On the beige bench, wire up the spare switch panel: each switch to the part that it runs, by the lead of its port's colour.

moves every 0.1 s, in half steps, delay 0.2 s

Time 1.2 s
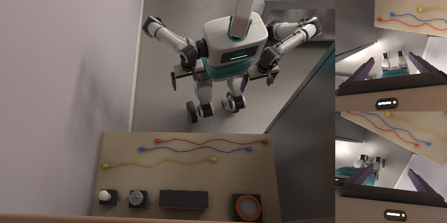C566 R507807423500600500403500477128e466764481 L592815421500600500403500478128e649763468

hold
B500500496
B499500484
B497500469
R498500501 B495500455
R497500503 L498500501 B494500444
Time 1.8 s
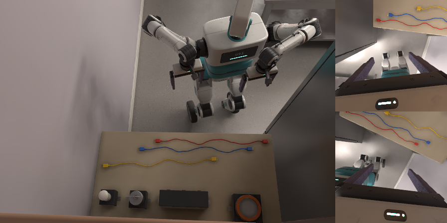C566 R505807425500600500402500481128e465764483 L589815421500600500402500481128e648763466

L498500501 B494500435
L498500499 B494501430
B494501428
B494501431
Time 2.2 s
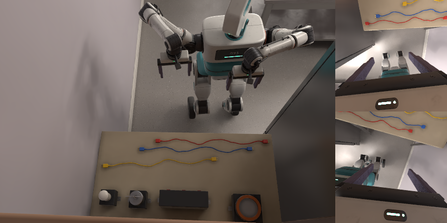C566 R489807442500600500400500498128e462764504 L572815422500600500400500498128e639763457

B494500437
B495500446
B496500458
B498500472
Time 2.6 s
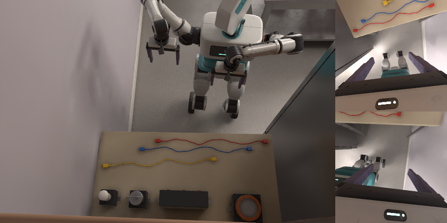C566 R477807462500600500402500518128e462764529 L553815426500600500402500519128e626763447

L502500499 B499500487
R501500496 L502500499
hold
hold
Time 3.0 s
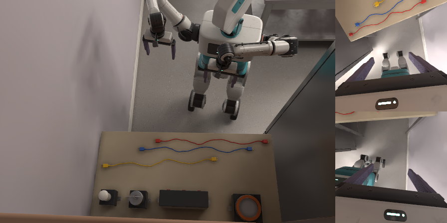C566 R473807470500600500403500526128e464764541 L547815429500600500403500526128e619763443

hold
hold
hold
R502502499499504498500
R504502495495508495500
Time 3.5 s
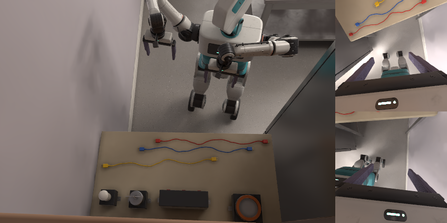C566 R473807470500600500403500525128e464764540 L547815429500600500403500525128e620763443

R506504493494512492500
R508506492491516489500
R512506489490520485500
R515504485489526480500e495512519
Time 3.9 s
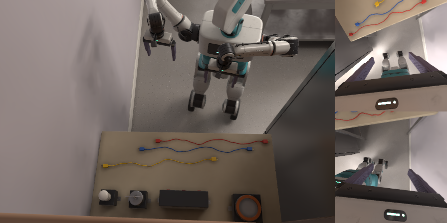C566 R474808468505600496405505532128e463765541 L547815429500600500403500525128e620763443

R518504480488530476500e494514521
R522502479487534473500e489520524
R524498475486538469500e487524525
R525494472486540463500e484528527
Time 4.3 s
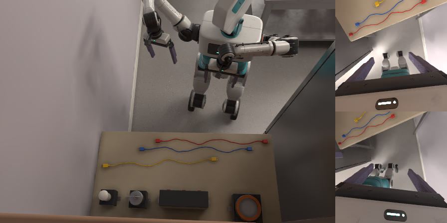C566 R478809465518597485416524549128e461768545 L547815429500600500403500525128e620763443

R528490468487544457500e482532526
R528484466491546452500e482534526
R527476464493548444500
R527468462495550438500
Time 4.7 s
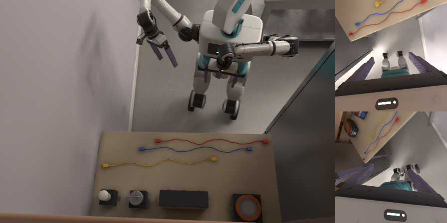C566 R483807458538586467447550568128e458774551 L547815429500600500403500525128e620763443

R525460461499550431500
R522452460503548424500e476550518
R518446459508544419500e473554513
R511440462512542412500e474554509
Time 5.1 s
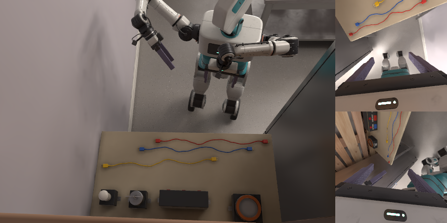C566 R489800450558561446504564577128e454782557 L547815429500600500403500525128e620763443

R505436462518538405500e477552508
R496436463524532401500e477552502
R488440463527526397500e474558495
R484444462532520393500e475558493
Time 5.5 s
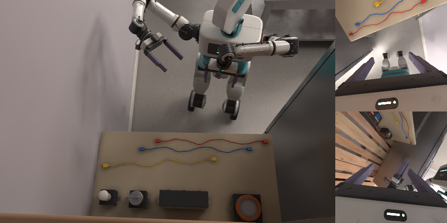C566 R491786442568523431562531572128e449793559 L547815429500600500403500525128e620763443

R478450460537514390500e477552487
R474460459540508389500e477552479
R475474457544502388500e477550477
R476488454546496388500e479544473
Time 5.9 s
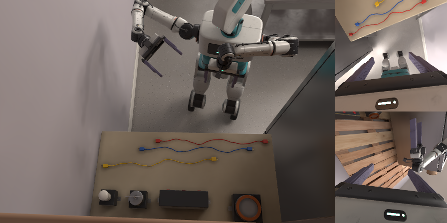C566 R487775433562487423566456560128e443805557 L547815429500600500403500525128e620763443

R481502451550492389500e479542465
R490520447553490392500e480538461
R501534446555488395500
R509550446556486397500
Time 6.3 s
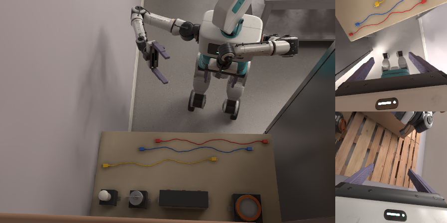C566 R482773423546470416502406534128e439815551 L547815429500600500403500525128e620763443

R519564447559488400500
R531576450562490405500
R540590455565492408500
R544604461570498414500e491498443 Le502500501
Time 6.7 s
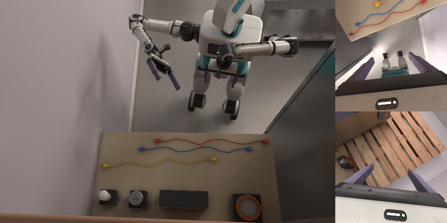C566 R485785411533478408431428492128e435821541 L547815429500600500403500525128e620763443

R546614469576504422500e494486440
R550628479583510426500e496474432 Le499498502
R542624491578516443500e498468439
R525610507571520462500e503464447
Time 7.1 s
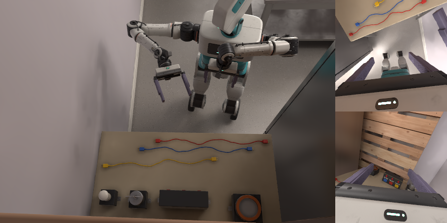C566 R495808403529510405405494470128e433821529 L547815429500600500403500525128e620762443

R514598518565522475500e508456450
R506588529562522486500e508454457
R497576539558524494500e514450458
R491564547554524499500e514450466
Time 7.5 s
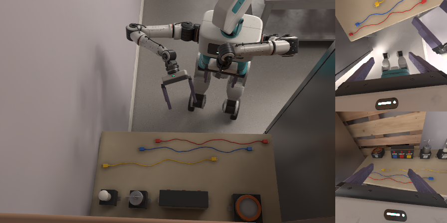C566 R500831405522549416405531493128e433813517 L547815429500600500403500525128e619762443

R487552554549524502500e515450475
R481542559545524504500e518452482
R479532560542524508500e516452486
R477522560537522508500e518456486
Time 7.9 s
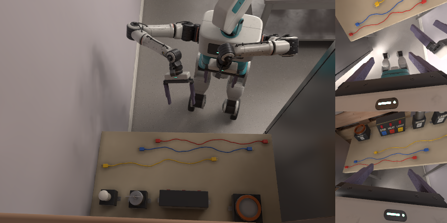C566 R498844416510578438407529523128e436802509 L547815429500600500403500525128e619762443

R478514556533520509500e517460492
R479508552529520508500e516464494
R480504548524518509500e516466496
R482500543521514508500e515472498
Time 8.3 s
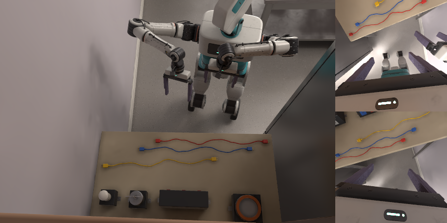C566 R493849429496592461411515544128e440793507 L547815429500600500403500525128e619762443

R484498535517512507500e513478499
R488498528513510506500e511482499
R493498519509508505500e507486498
R495498511e504492499
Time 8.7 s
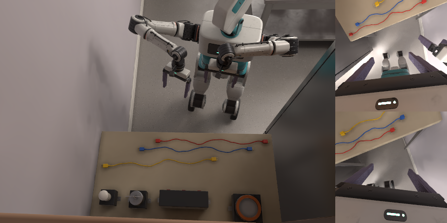C566 R489849438487596475416503555128e443787507 L547815429500600500403500525128e619763443

R497500503502502501500
R499500502
hold
hold
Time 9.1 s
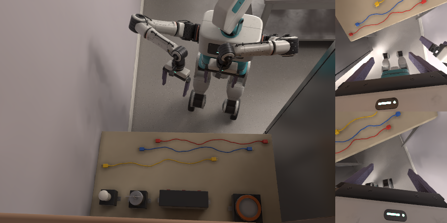C566 R488848440485597479418500557128e444785507 L547815429500600500403500525128e620762443

R496506491500502500497 L510510493498494499497
R493512481499506502490 L521520483496488501491
R488520468498510501500 L535534472495478503500
R483526458498514501482 L545546465493472502484
R479532450497518503500 L551552460492468500500
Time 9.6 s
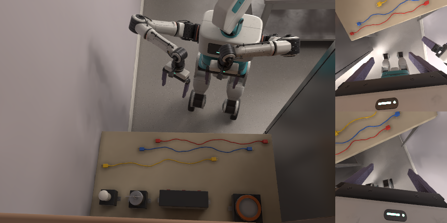C566 R487850438484597479419500559128e445785505 L549817427500600498402500521128e622762443

R479532448497518503493 L553554459490466499493
R481530451495518503500 L556556458490466499500e545504504
R480530453495518503493e516498467 L558556458490466499493
R480530453495516503500 L556554458490466497500
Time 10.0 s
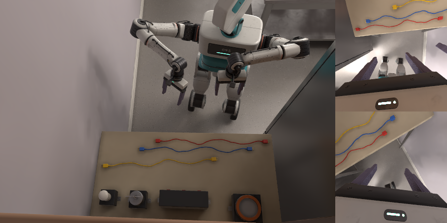C566 R483856428480596480427500568103e447785498 L560828419500600492400500498105e633764441

R480528453497516503494 L556554458490466497492
R481530455497516503500 L554556457490464497500
R481528457497514503494 L554556457490464497493
R482526460497514503500 L556554458491466495500e519522483
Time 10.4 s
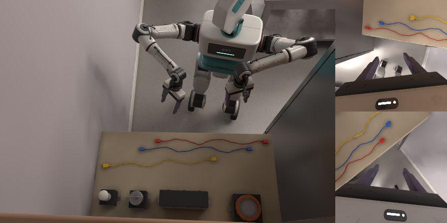C566 R479862418476595480437500577090e450786490 L572841409504599486404500472090e641765441

R484524460497514503494 L556554458491466493493e519528478
R485524458497514503500 L556556458491466493500e519540470
R483528458497514503493 L556556458491466493493e523550463
R481528455497516503500 L556556458491466493500e521554462
